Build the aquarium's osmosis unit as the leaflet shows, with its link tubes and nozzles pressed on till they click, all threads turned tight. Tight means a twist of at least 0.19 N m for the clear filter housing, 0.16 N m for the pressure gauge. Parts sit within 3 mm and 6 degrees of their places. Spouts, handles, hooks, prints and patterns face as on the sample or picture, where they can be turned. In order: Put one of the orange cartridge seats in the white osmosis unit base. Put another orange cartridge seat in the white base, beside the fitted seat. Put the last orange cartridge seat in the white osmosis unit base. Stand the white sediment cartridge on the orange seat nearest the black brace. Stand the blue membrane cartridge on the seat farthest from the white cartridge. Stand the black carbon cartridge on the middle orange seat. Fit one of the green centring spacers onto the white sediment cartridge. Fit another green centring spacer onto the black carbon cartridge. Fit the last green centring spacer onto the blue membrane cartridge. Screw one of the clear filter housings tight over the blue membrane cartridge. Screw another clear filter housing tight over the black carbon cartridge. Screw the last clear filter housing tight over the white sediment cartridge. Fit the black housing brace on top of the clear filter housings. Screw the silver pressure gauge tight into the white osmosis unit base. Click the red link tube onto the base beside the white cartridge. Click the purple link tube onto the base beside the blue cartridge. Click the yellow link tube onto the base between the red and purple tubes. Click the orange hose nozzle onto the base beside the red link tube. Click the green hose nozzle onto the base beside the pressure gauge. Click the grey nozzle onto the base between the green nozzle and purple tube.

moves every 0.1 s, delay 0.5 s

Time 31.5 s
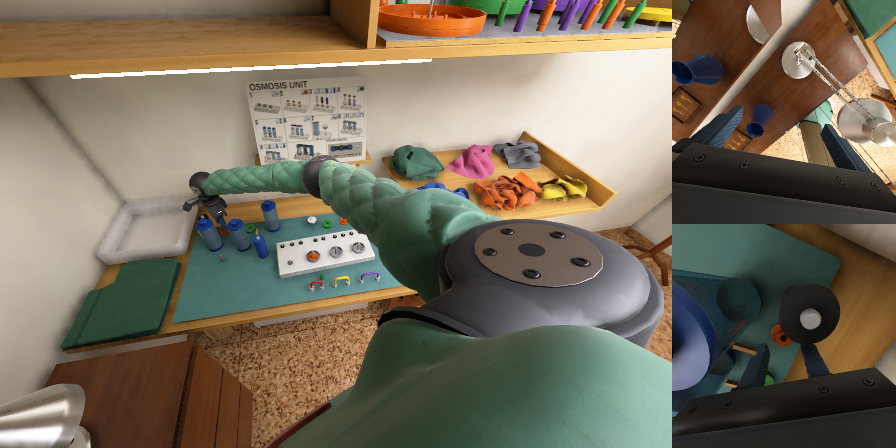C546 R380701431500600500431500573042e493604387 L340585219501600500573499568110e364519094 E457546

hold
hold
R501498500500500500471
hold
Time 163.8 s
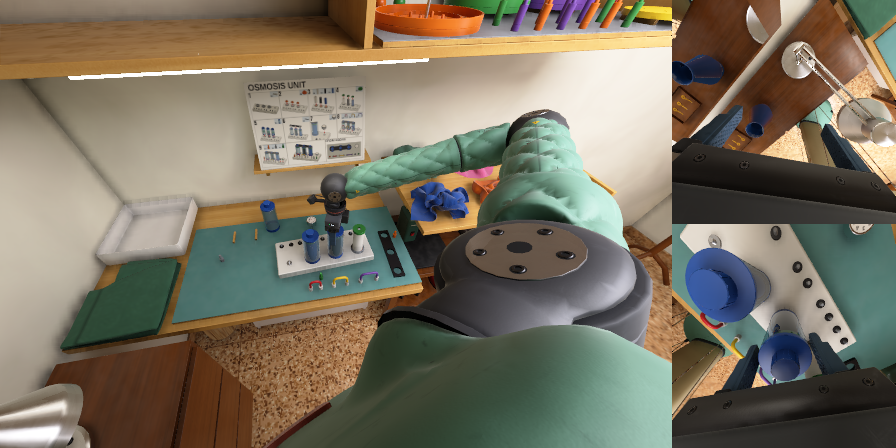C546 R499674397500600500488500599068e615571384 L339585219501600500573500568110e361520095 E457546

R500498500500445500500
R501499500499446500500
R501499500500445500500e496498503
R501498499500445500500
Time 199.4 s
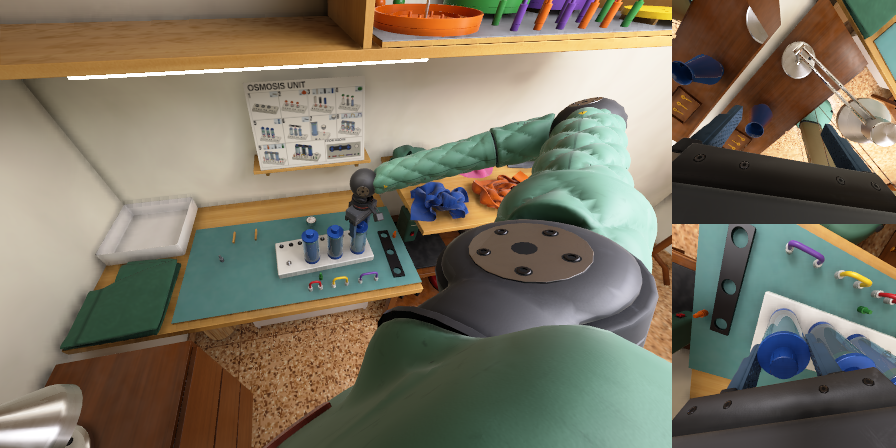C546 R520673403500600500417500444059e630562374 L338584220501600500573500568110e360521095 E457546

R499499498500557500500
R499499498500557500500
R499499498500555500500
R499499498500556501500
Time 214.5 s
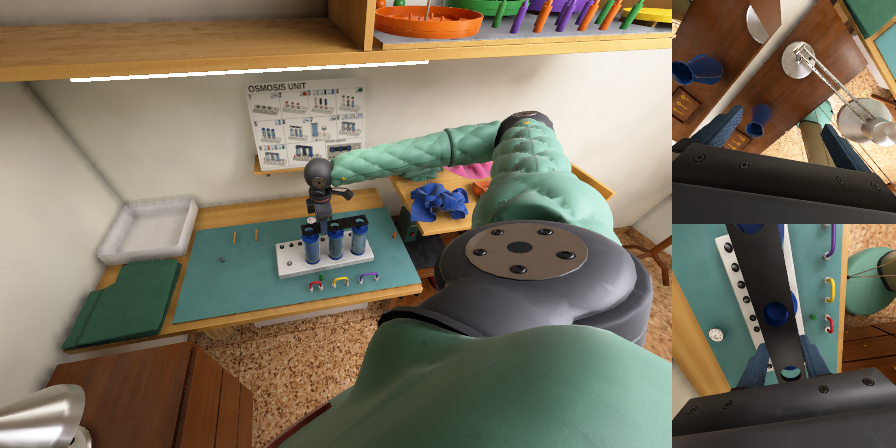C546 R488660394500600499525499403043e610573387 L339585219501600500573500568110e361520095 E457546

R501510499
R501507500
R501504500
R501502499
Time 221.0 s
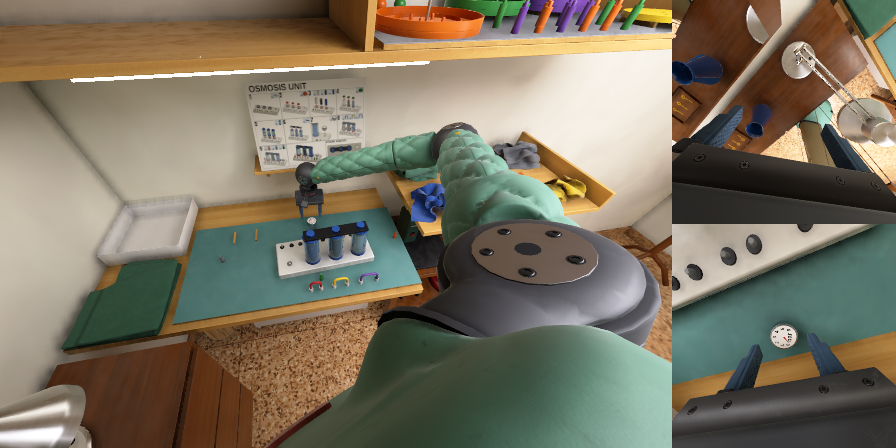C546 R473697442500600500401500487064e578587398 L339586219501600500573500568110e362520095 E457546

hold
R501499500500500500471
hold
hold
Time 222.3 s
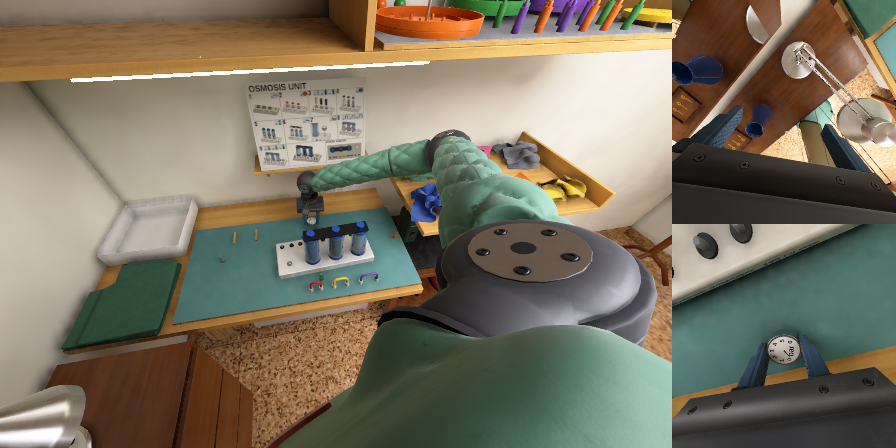C547 R473703442500600500401500488042e577589397 L339586219501600500573500568110e362520094 E457546

R485473458500529500500
R483476456499534500500
R483478454499537500500
R483479453500539500500e490501503
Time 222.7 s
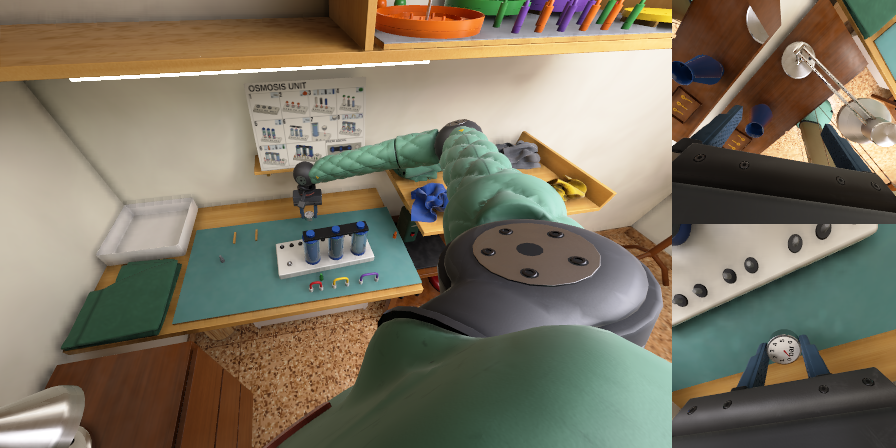C547 R470686435500600500400500498042e581582398 L339585219501600500573500568110e362519094 E457546

R484480454500537500500e489502503
R484481453499534500500e486505503
R486489454499529500500e485507503
R489500457500523500500
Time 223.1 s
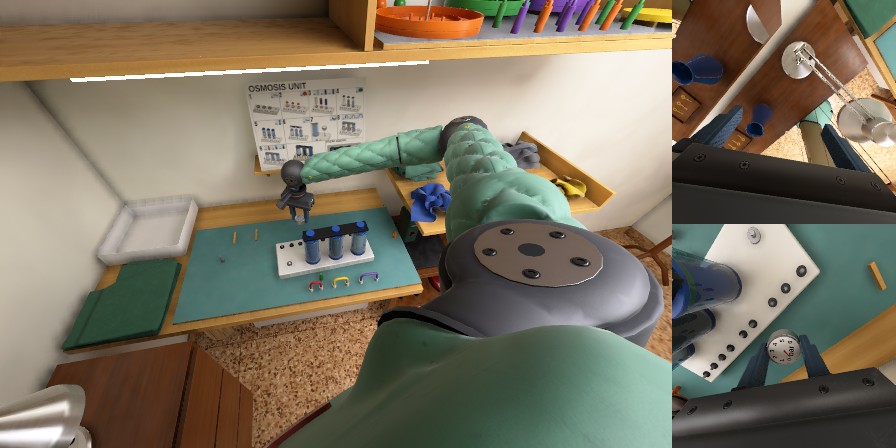C546 R463676416500600500411500545042e582581398 L339585219501600500573499568110e362520095 E457546

R494516466500513500500
R499529476500505500504
R503534485
R506531493
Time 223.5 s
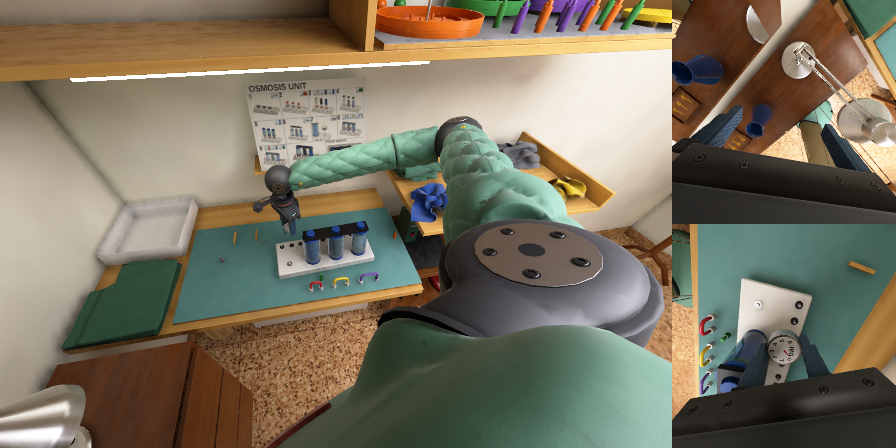C546 R456669397500600500443500582042e578582399 L339585219501600500573499568110e362520095 E457546

R506522498500500501500
R504513500
R503506501
R502503500
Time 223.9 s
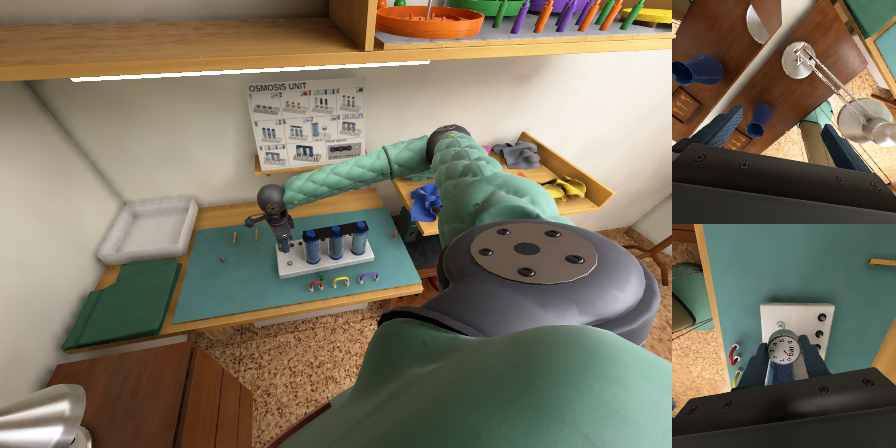C546 R454681385500600500453500588042e575589398 L339585219501600500573499568110e362520095 E457546

hold
hold
hold
hold
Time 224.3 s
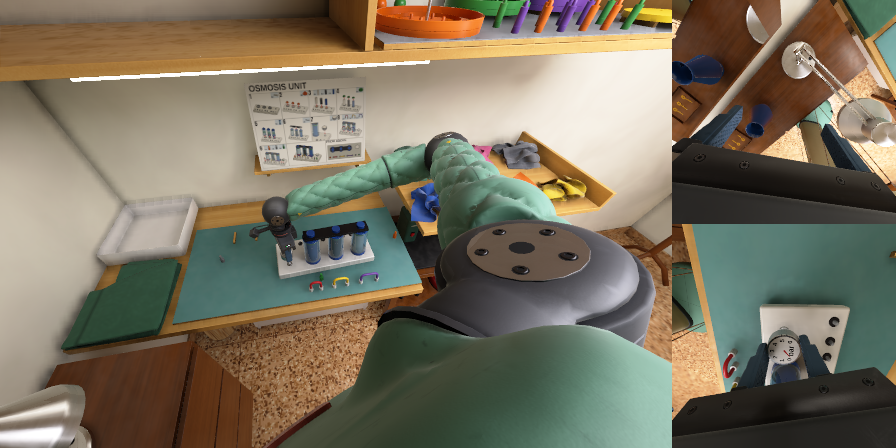C546 R455687385500600500453500588042e575591397 L339585219501600500573499568110e362520095 E457546

hold
hold
R502498500
hold
R502499500
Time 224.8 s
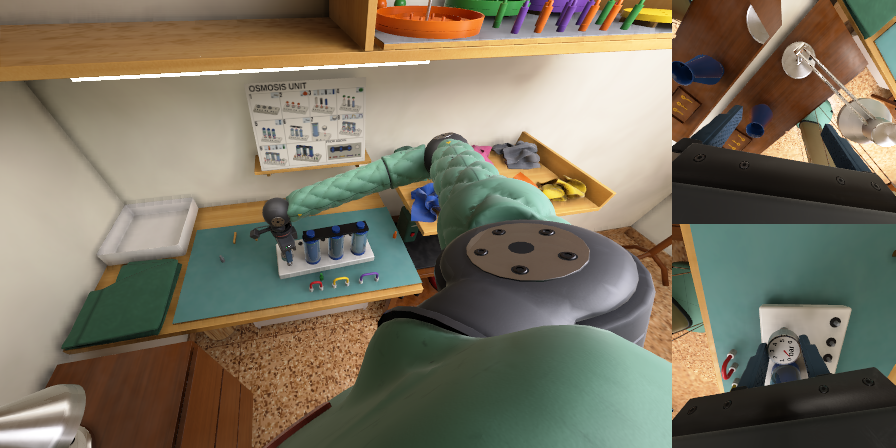C546 R456687385500600500453500588042e575592397 L339585219501600500573499568110e362520095 E457546

R502499500
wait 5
R501504500
R502510500
R502512500
R501511500
R501508501
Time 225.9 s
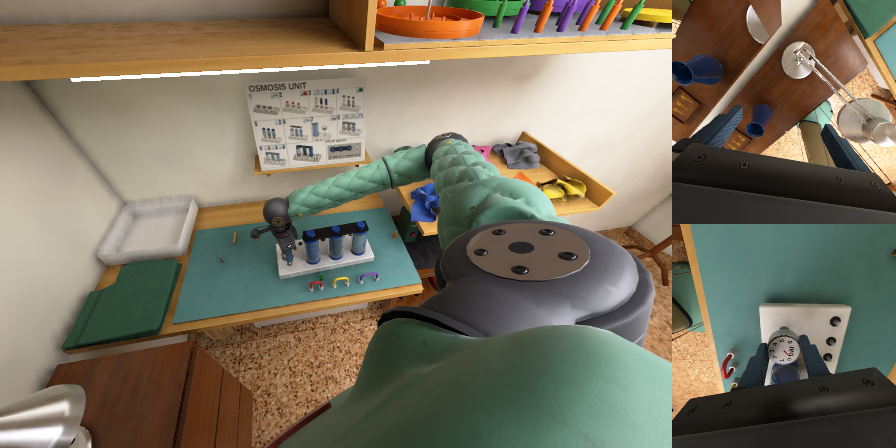C546 R456687385500600500453500588042e575591397 L339585219501600500573499568110e362520095 E457546

R502506500
R502503500
R501502500
hold
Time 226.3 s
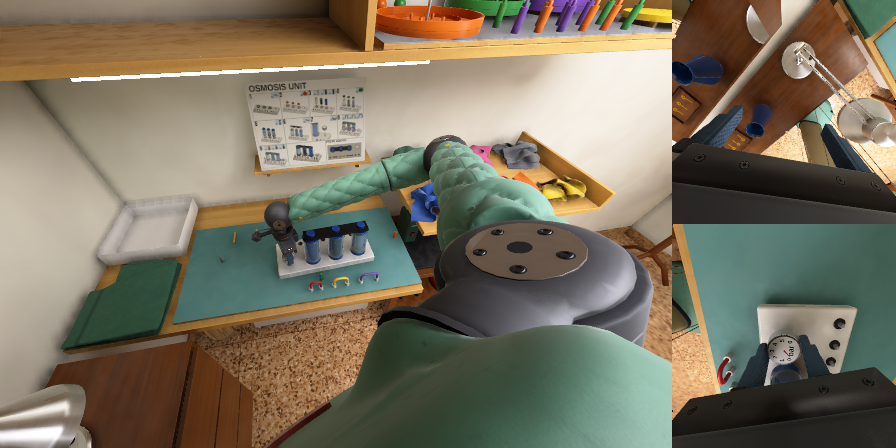C546 R456693385500600500453500588042e574594397 L339585219501600500573499568110e362520095 E457546

hold
hold
R501501500500520500500e495503500
R501501500500540500500
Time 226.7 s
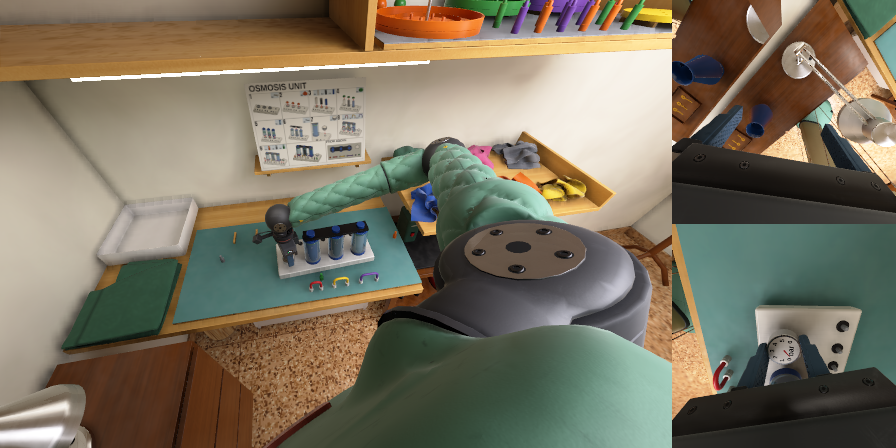C546 R456694385500600500453500588042e574595397 L339585219501600500573499568110e362520095 E457546

R501501500500548500500
R501502500500551500500
R501502500500551500500e499510497
R501502501500546500510
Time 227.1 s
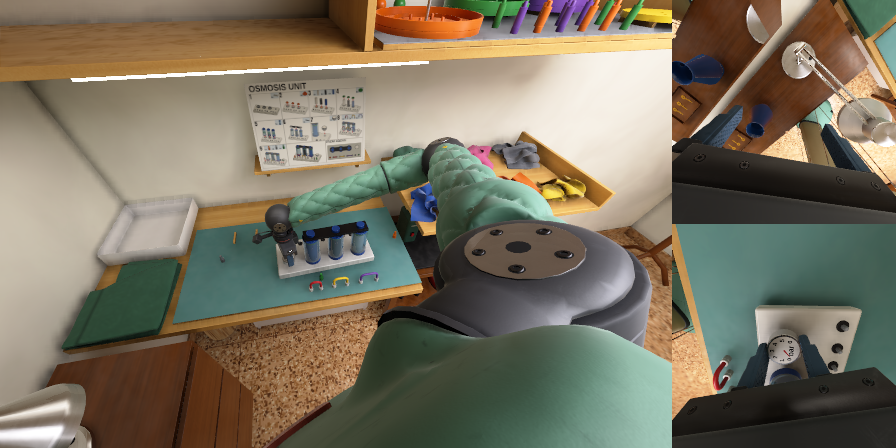C546 R456694385500600500464500593042e574595397 L339586220501600500573499568110e361520095 E457546

R501502501500527500509
R501502501500505500500
R501501500500476500500
R502499499500455500500
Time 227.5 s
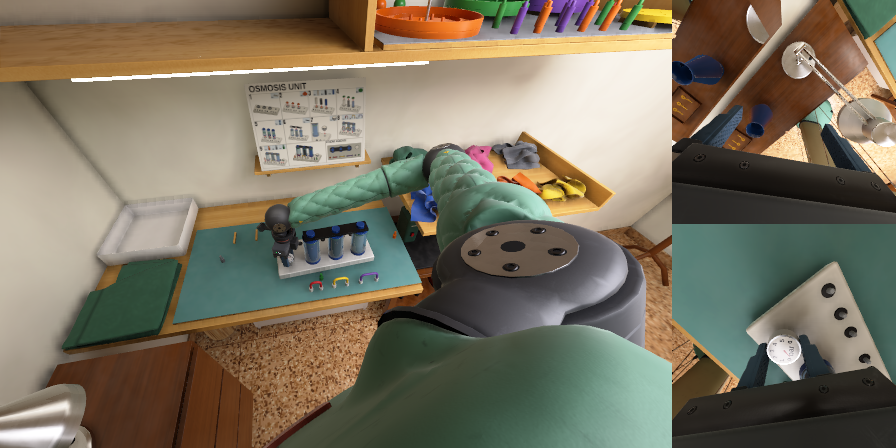C546 R456694385500600500535499594042e575598395 L339586219501600500573499568110e361520095 E457546

R502498499500446500500
R502498499500444500500e492489506
R501498500499444500500
R502498500499444500500
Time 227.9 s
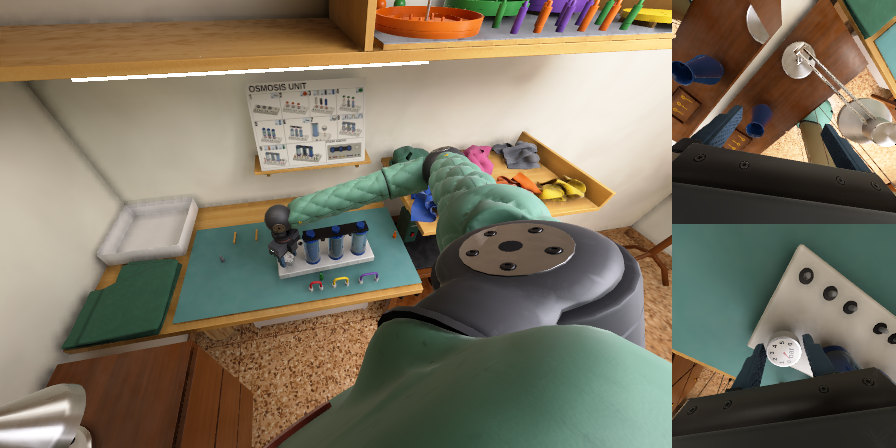C546 R456695385501600500542499591051e575599395 L339586219501600500573499568110e362520095 E457546

R502499500500443500500
R501499500500449500488e492491505
R501499500500469500500
R501499500500496500500
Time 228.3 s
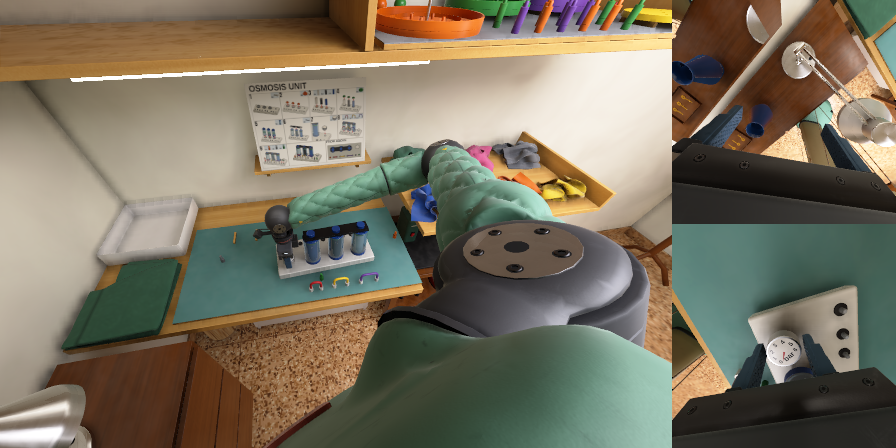C546 R456695385501600500463500593051e573595397 L339585219501600500573499568110e362520095 E457546

R502499500500524500500
R501499500500545501500
R501500500500556501500e500511496
R501500500500557500500
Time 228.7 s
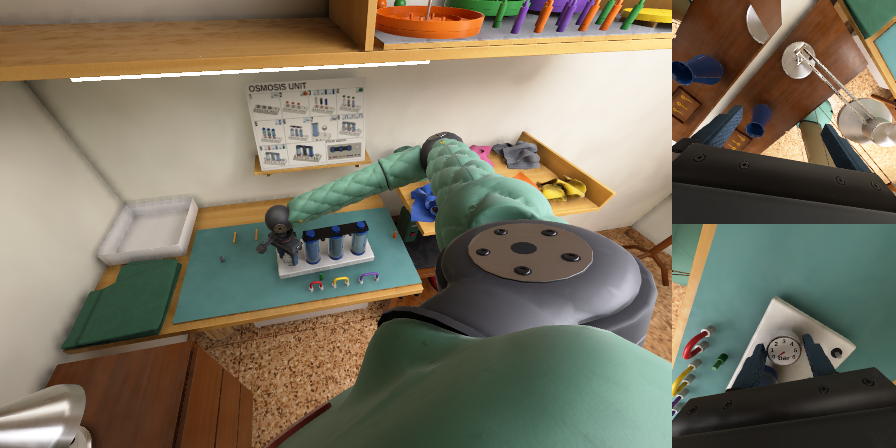C546 R456694385500600501412500548044e572591398 L339585219501600500573499568110e362520095 E457546

R501500500500557500500
R501500500500556501500
R501500500500556501500e500511496
R501500500500552500510
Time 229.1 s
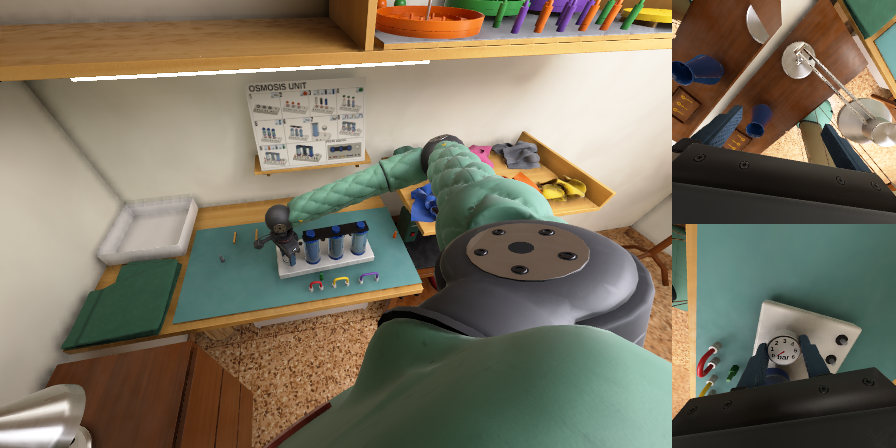C546 R456695385501600500460500592043e573594397 L339586219501600500573499568110e362520095 E457546

R501500501501530500508
R501499501501506501500
R501499500500476500500
R502499499500455500500
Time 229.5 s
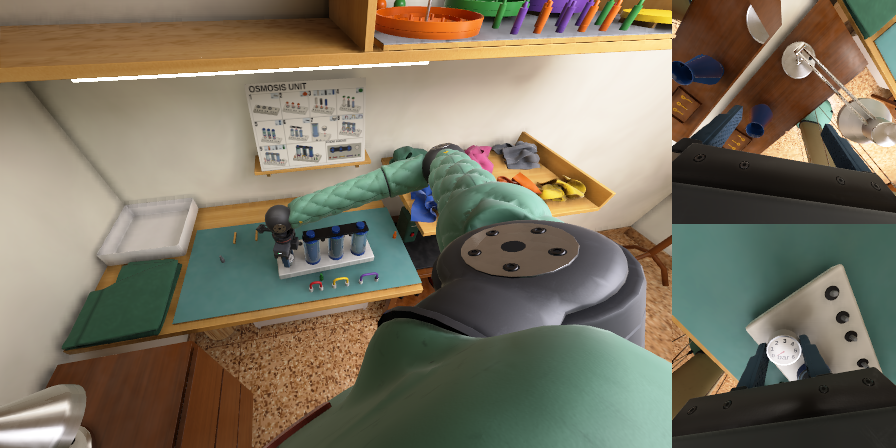C546 R456695385500600500532500595043e575599395 L339586219501600500573499568110e362520095 E457546

R501499499500446500500
R502499500500444500500e491490506
R501499500499443500500
R501499500499444500500
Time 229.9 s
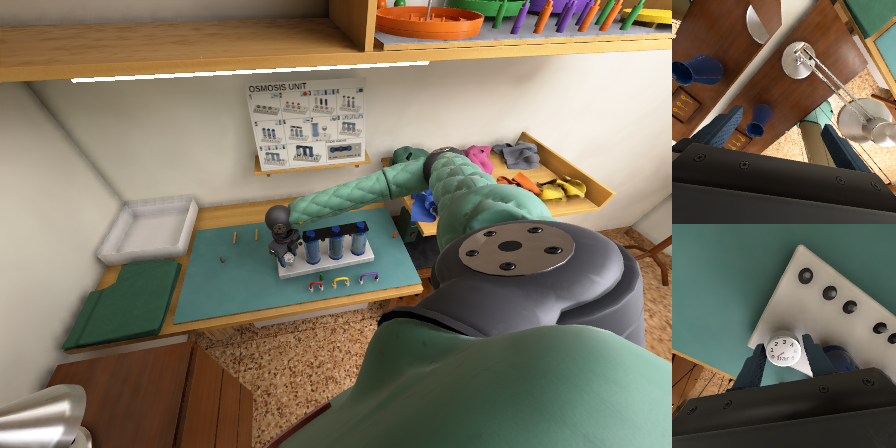C546 R456695385501600500534499594051e575599395 L339586219501600500573499568110e362520095 E457546

R501499500500445500500e491491505
R502499500500448500488
R502498500500470500500
R501498500500496500500
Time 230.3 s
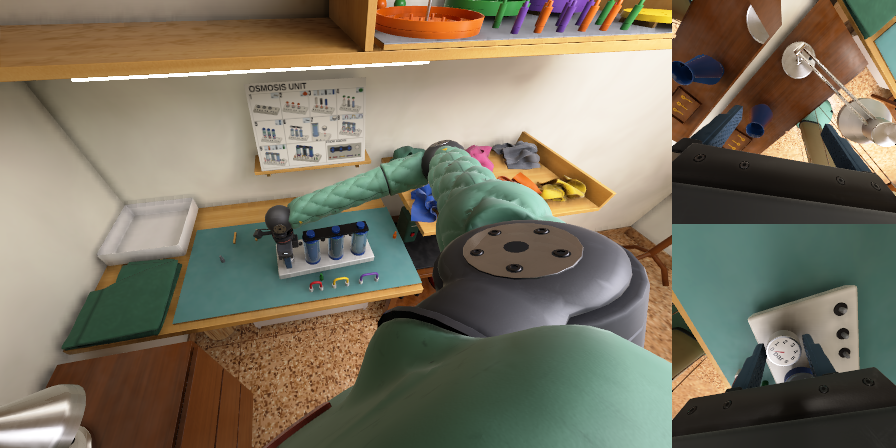C546 R456695385500600500462500592051e574595397 L339585219501600500573499568110e362520095 E457546

R501499500500524500500
R501499500500545500500
R501499500500555500500e499510497
R501499500500557501500
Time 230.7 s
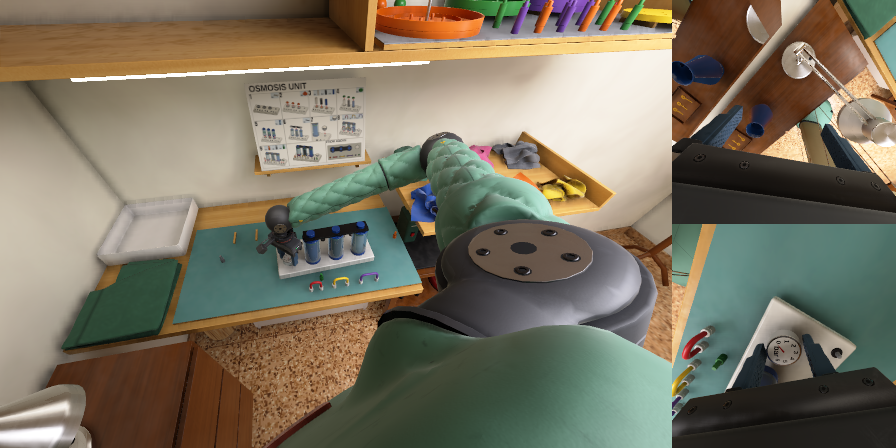C546 R456695385500600500412500548043e572591398 L339586219501600500573499568110e362520095 E457546

R501499500500557501500
R501499500500556500500
R501499500501555500500e499510497
R501499500501553500500
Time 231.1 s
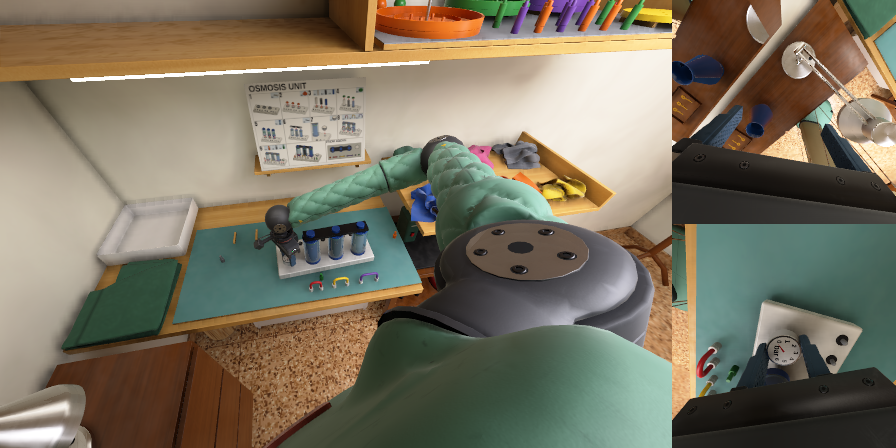C546 R456695385501600500450500587043e573594397 L339585219501600500573499568110e362520095 E457546

R501499501501534500500
hold
R501499501
hold
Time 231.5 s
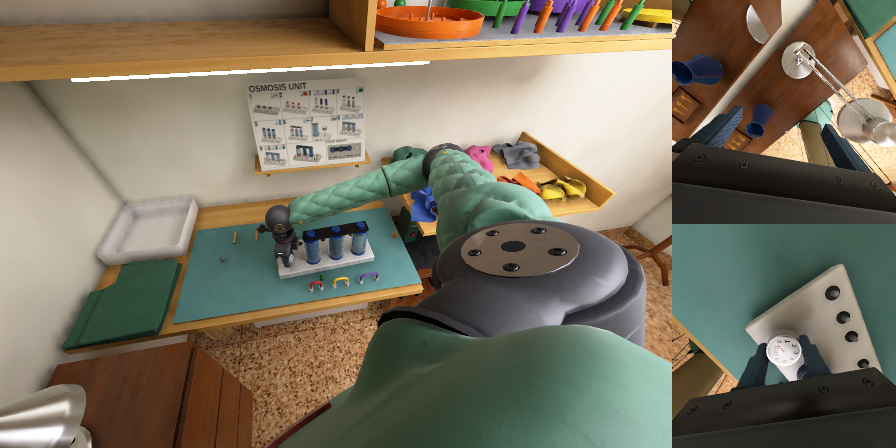C546 R456695385501600500531500595043e575599395 L339585219501600500573499568110e362520095 E457546

R501499501501500500510
R501499501501498500508
R501499501501492500500
R501499500500473500500
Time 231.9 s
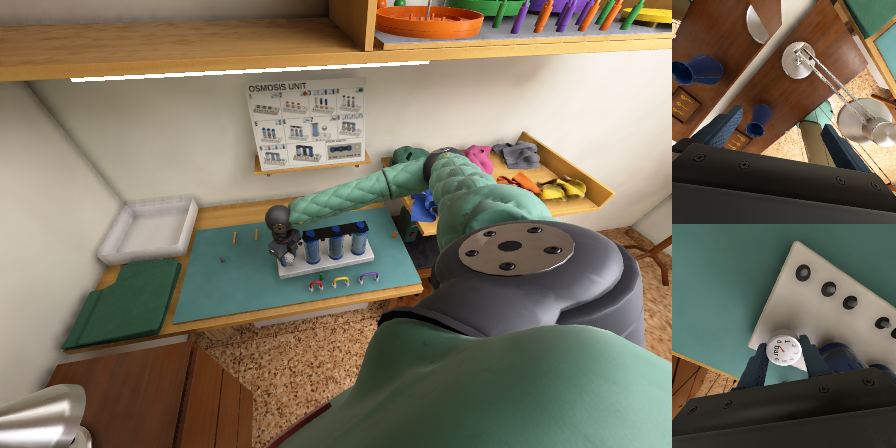C546 R456695385501600500558500582043e576600394 L339585219501600500573499568110e362520095 E457546

R502499499500455500500
R502498500500447500500e492489506
R502499500500444500500
R501499500500444500500
R501499499499444500500
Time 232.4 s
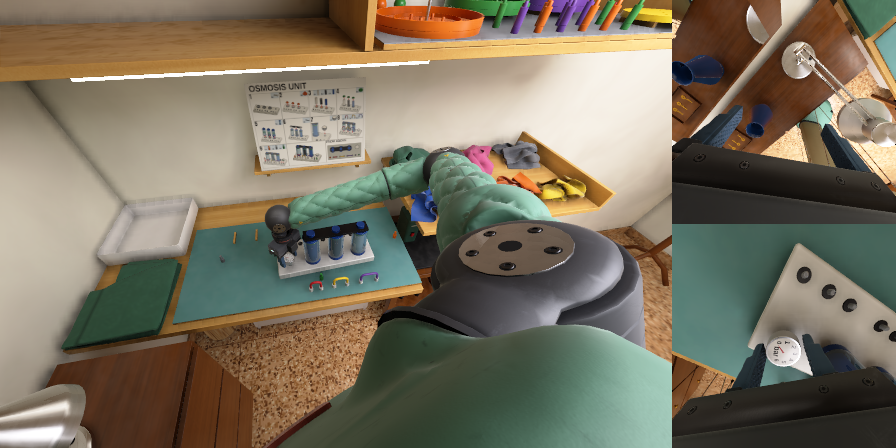C546 R456695385501600500542500591051e575599395 L339585219501600500573499568110e362520095 E457546

R501498500499443500500
R501499500500447500488e491491505
R501499500500470500500
R502499500500495500500
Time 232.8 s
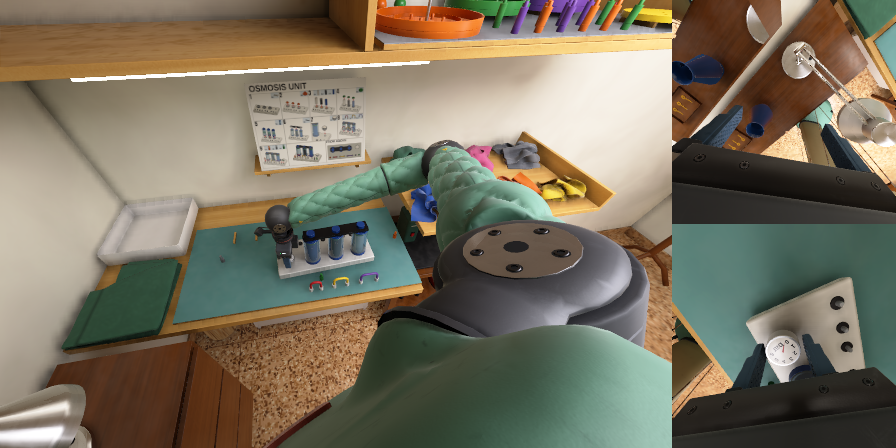C546 R456695385500600501473499596051e574595397 L339586219501600500573499568110e362520095 E457546

R502499500500524500500
R502499500500545500500
R501499500500555501500e500510497
R501499500500557501500
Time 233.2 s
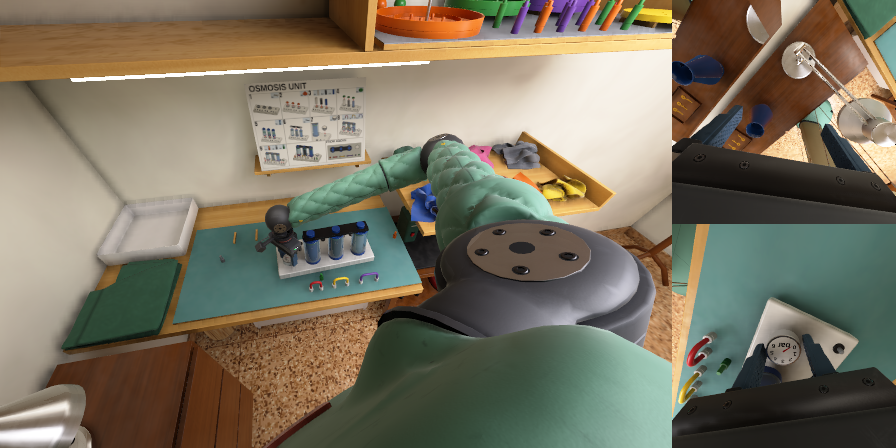C546 R456695385500600501413500550051e572591398 L339586219501600500573499568110e362520095 E457546

R501499500500556500500
R501499500500556500500
R501499500501556500500e500511496
R501499500501552500510
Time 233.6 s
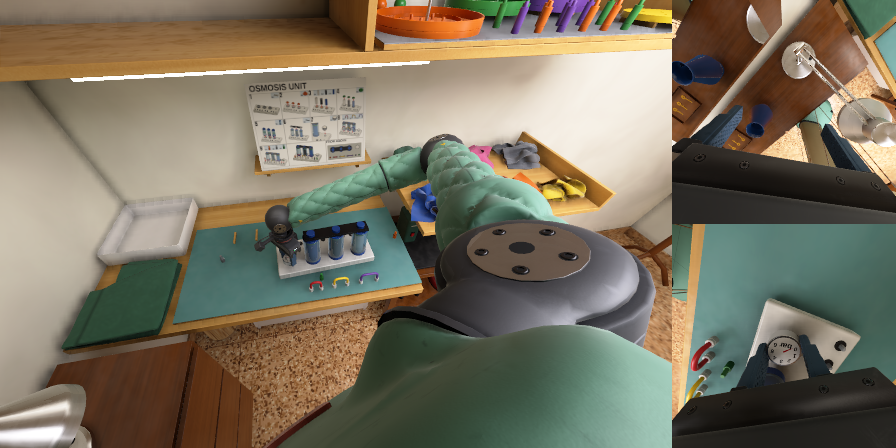C546 R456695385500600500441500581043e574594397 L339585219501600500573499568110e362520095 E457546

R501499500501531500508
R501499501500505500500
R502500500500476500500
R502499500500455500500
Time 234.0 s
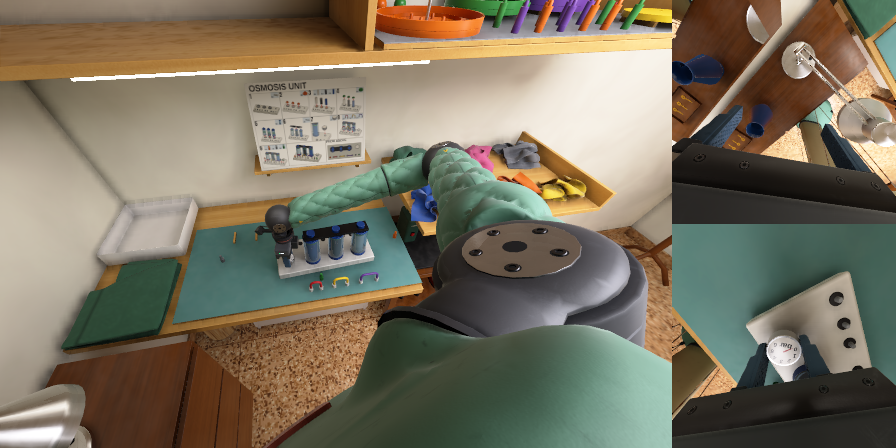C546 R456695385500600500521500598043e575599395 L339585219501600500573499568110e362520095 E457546

R501499500500446500500e492489506
R501498500500443500500
R501499500500443500500
R502499500500444500500
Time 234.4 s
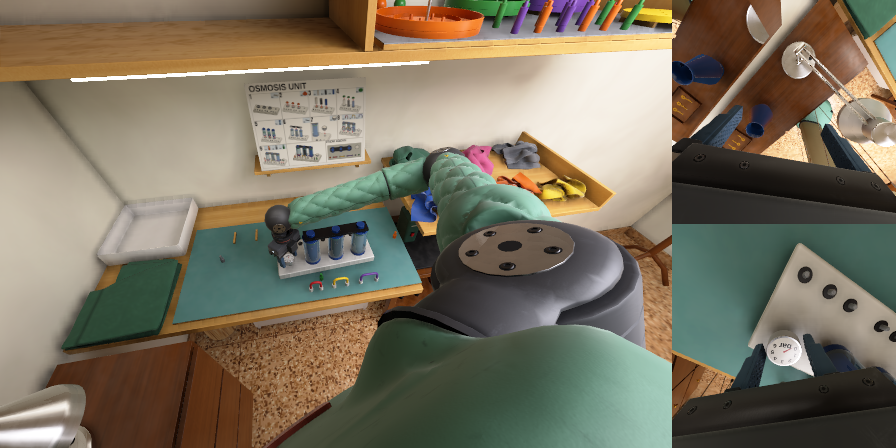C546 R456695385500600500542500591051e575600395 L339586219501600500573499568110e362520095 E457546

R502499500500443500500e492489506
R502499499499448500488
R501498500499468500500
R501499500500495500500
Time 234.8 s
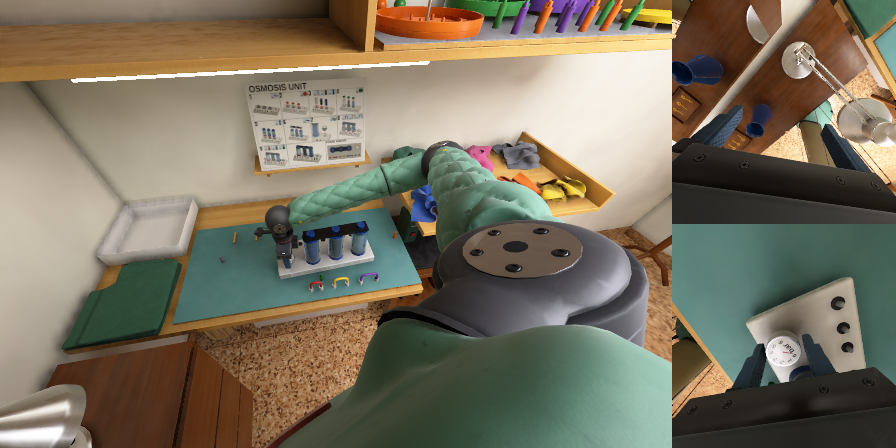C546 R456695385501600501463500593051e574595397 L339586219501600500573499568110e362520095 E457546

R501499500500524500500
R501499500500546500500
R501499500500555501500
R501499500500556501500e500509497
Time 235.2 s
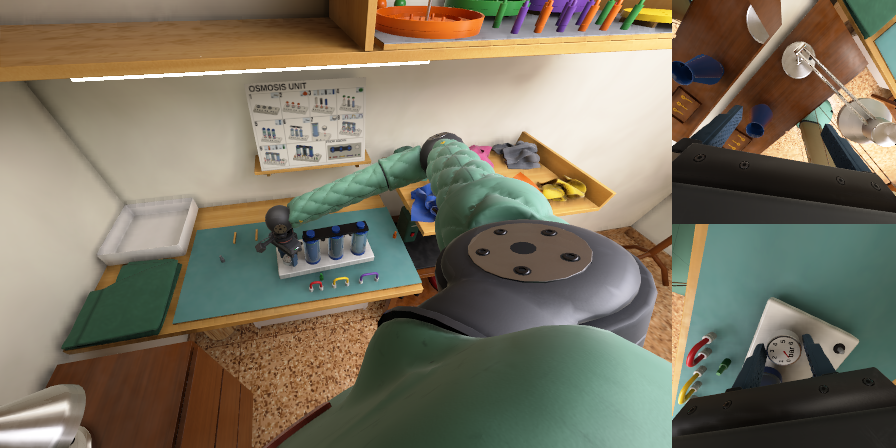C546 R456695385500600500413500550043e572591398 L339585219501600500573499568110e362520095 E457546

R501499500500556500500
R501499500500557500500
R501499500501556500500
R501499500501551500510
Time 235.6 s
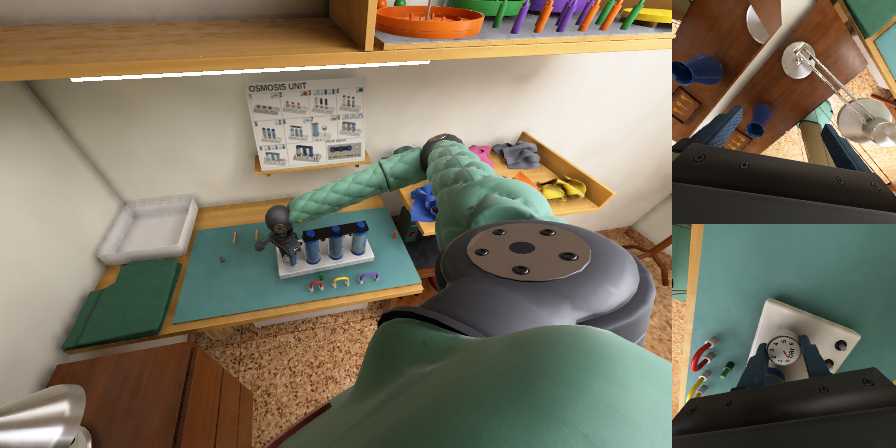C546 R456695385500600500442500581043e574595397 L339585219501600500573499568110e362520095 E457546

R501499501501532500508
R501499501500504500500
R501499500500476500500e493494504
R501499500500455500500
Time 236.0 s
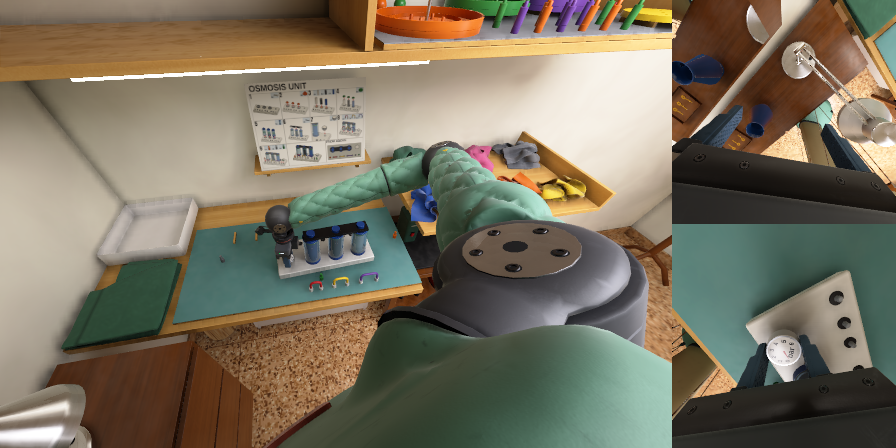C546 R456695385500600500521500598043e575599395 L339585219501600500573499568110e362520095 E457546

R501499500500445500500
R502499499500444500500
R502498500500444501500e492489506
R502499500500445500500
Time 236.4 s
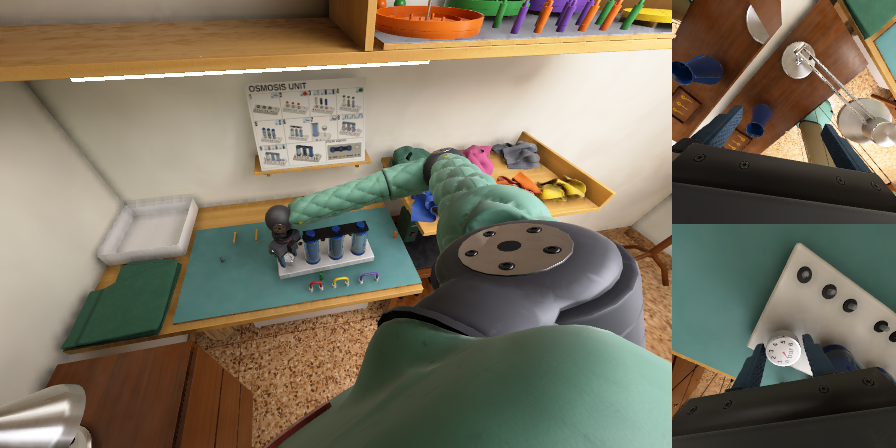C546 R456695385500600500543500590051e575599395 L339585219501600500573499568110e362520095 E457546

R501499500500444500500
R501499499500448500488
R502499500500469500500
R501498500500495500500
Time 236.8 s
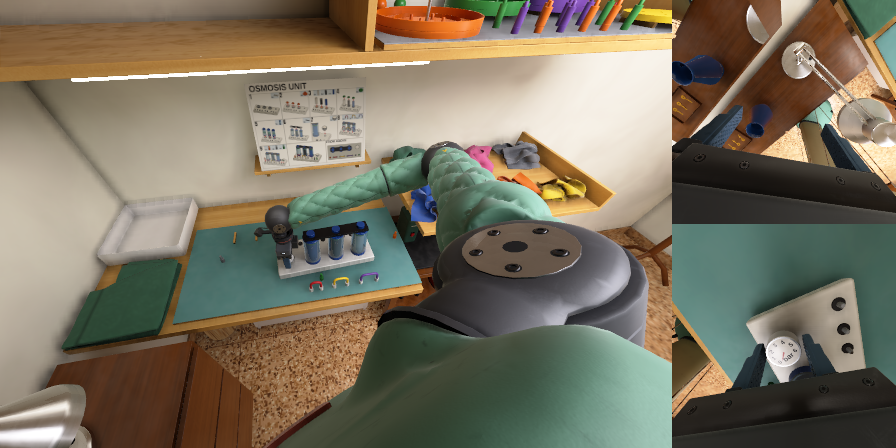C546 R456695385500600500463500593051e574595397 L339585219501600500573499568110e362520095 E457546

R501499500500524500500
R501499500500545500500e498508498
R501499500500555500500
R501499500500556501500
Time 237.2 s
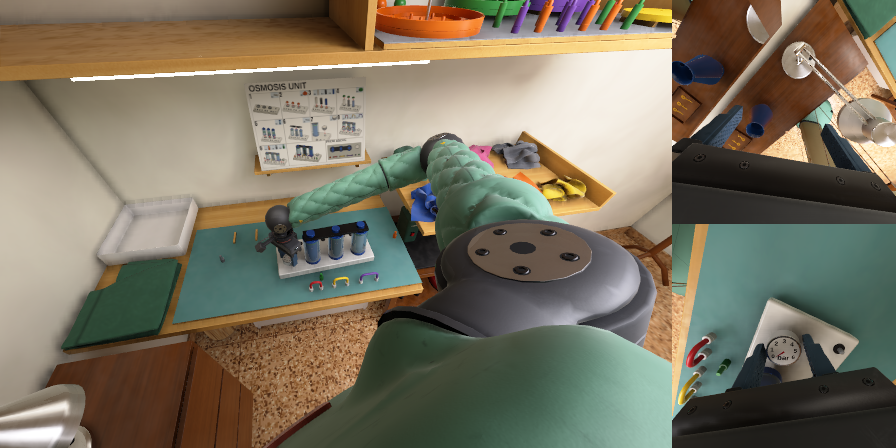C546 R456695385500600501412500548043e572591398 L339585219501600500573499568110e362520095 E457546

R501499500500557501500e500511496
R501499500500556500500
R501499500500557500500
R501499500500552501500
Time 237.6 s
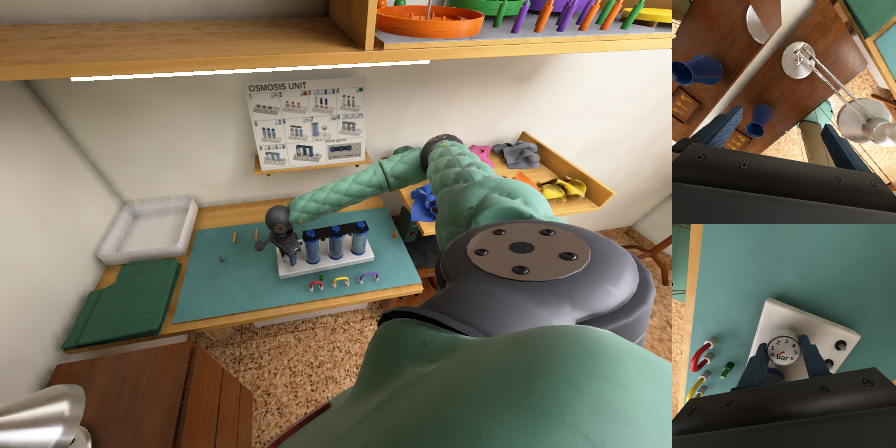C546 R456695385500600501441500581043e573594397 L339585219501600500573499568110e362520095 E457546

R501499501500533501500
hold
hold
hold
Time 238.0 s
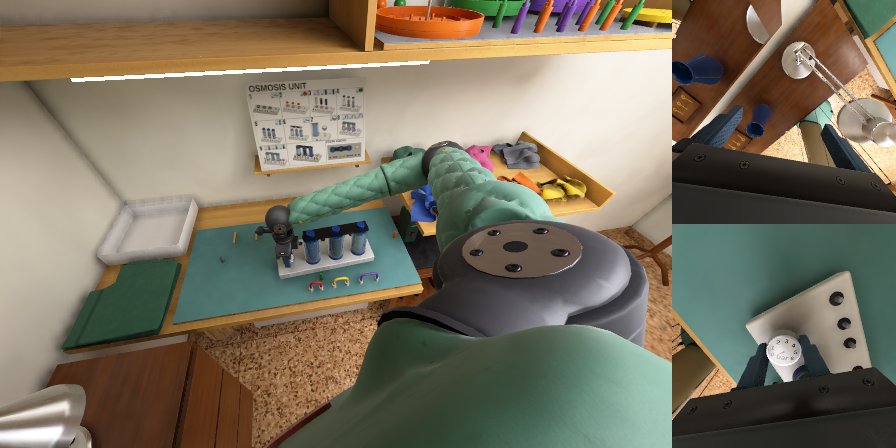C546 R456695385501600500521500598043e575599395 L339585219501600500573499568110e362520095 E457546

R501499501500498500510
R501499501500493500508
R501499501500474501500e494494504
R501499501500454501500
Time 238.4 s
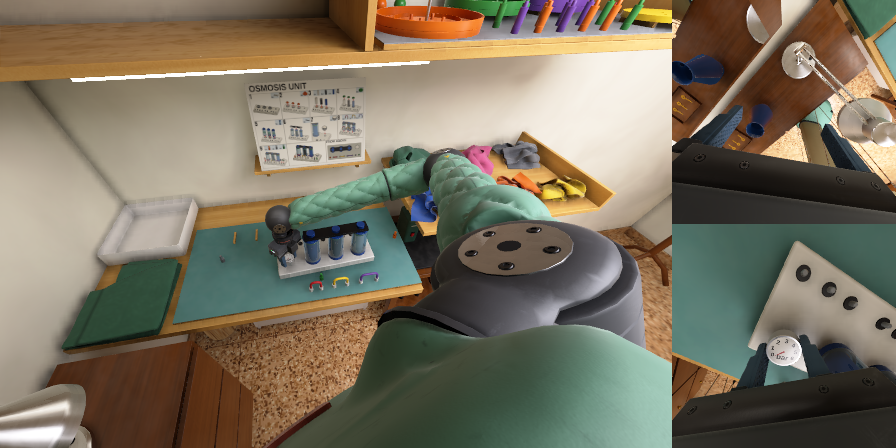C546 R456695385500600500558500582043e576601394 L339585219501600500573499568110e362520095 E457546

R501499501500444500500
R501499500500442500500
R501499500500444500500e492489506
R502499499500444500500
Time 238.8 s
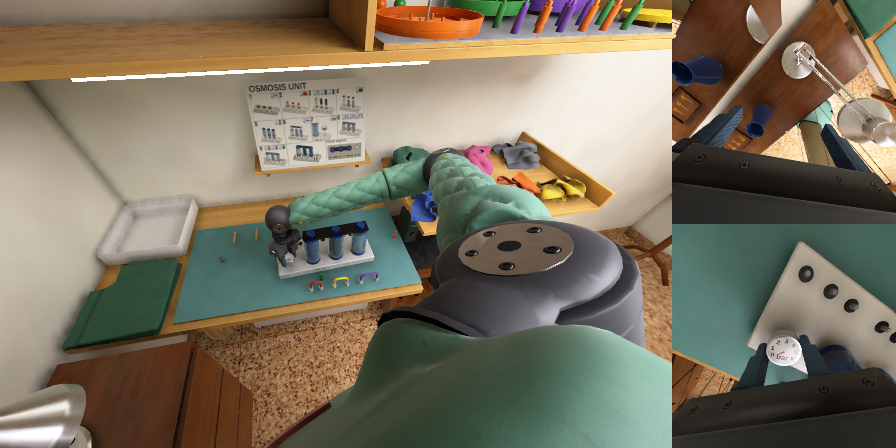C546 R456695385500600500543500590043e575599395 L339585219501600500573499568110e362520095 E457546

R502498500500444500500
R502499500500447500488
R502499500500469500500
R501499500499494500500e494498502
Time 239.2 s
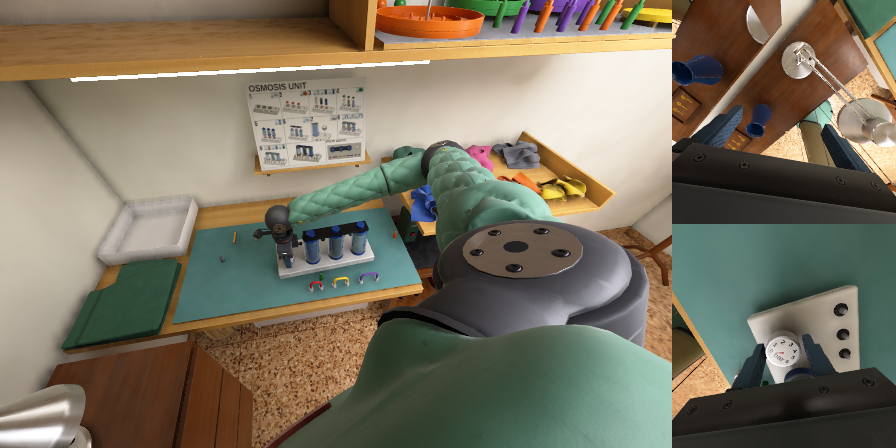C546 R456695385501600500463500593051e573595397 L339585219501600500573499568110e362520095 E457546

R501499500499524500500
R501499500500546501500
R501499500500556500500
R501499500500557500500e500512496
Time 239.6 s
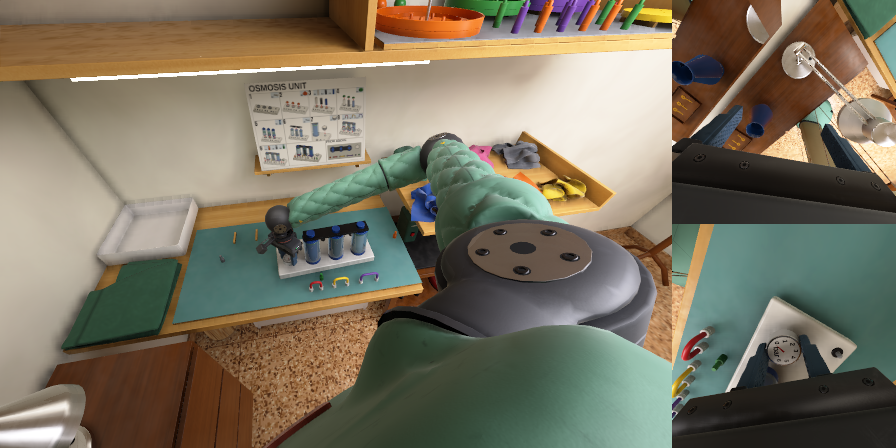C546 R456695385500600501412500548043e572592398 L339585219501600500573499568110e362520095 E457546

R501499500501556501500
R501499500501556501500
R501499500501556500500e499511496
R501499500500553500510
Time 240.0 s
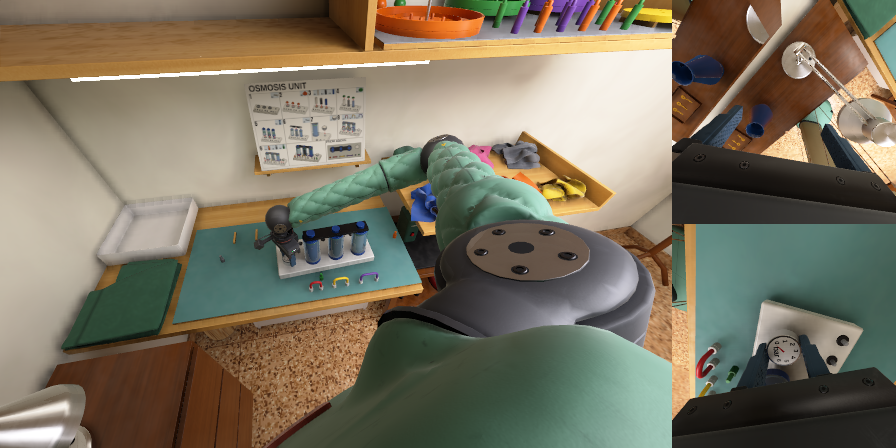C546 R456695385501600500450500587043e573594397 L339585219501600500573499568110e362520095 E457546

R500499501501531501509
R501499501501505500500
R502499499500476500500
R502499499500455500500
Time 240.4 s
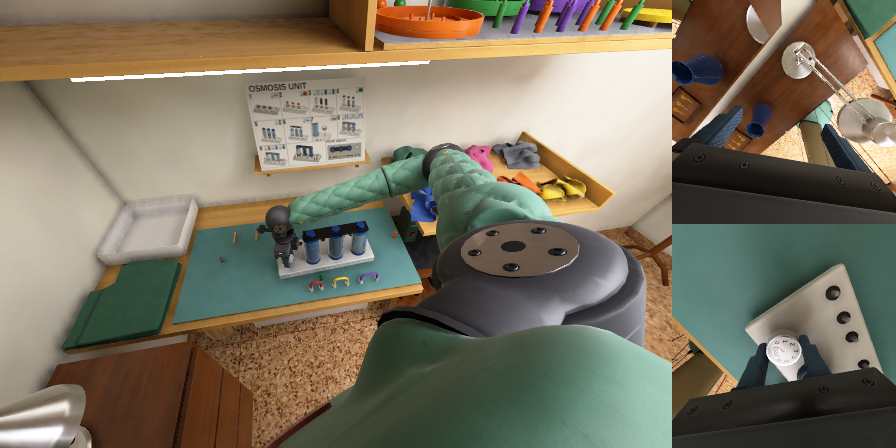C546 R456695385501600500532500595043e575599395 L339586219501600500573499568110e362520095 E457546

R501499500500445500500e491489507
R501499500500444500500
R501499500500444500500
R502499500500444500500
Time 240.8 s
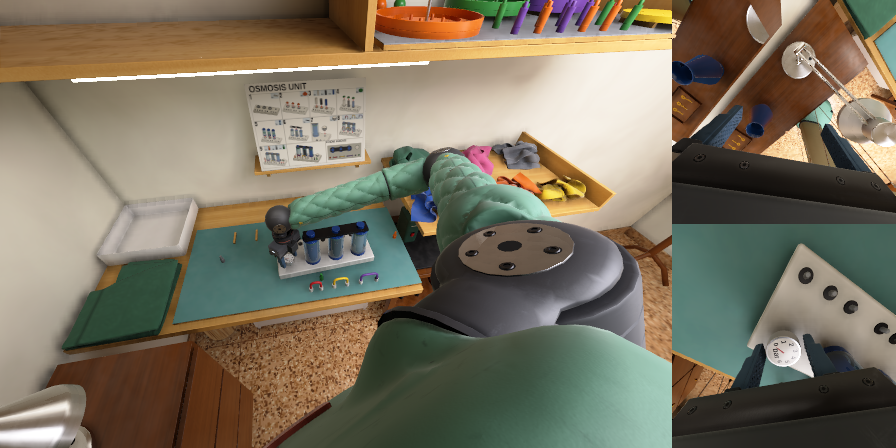C546 R456695385500600500543500590053e575600395 L339586219501600500573499568110e362520095 E457546

R501498500500444500500e491490505
R501499500500449500487
R501499500500469500500
R502499500499495500500
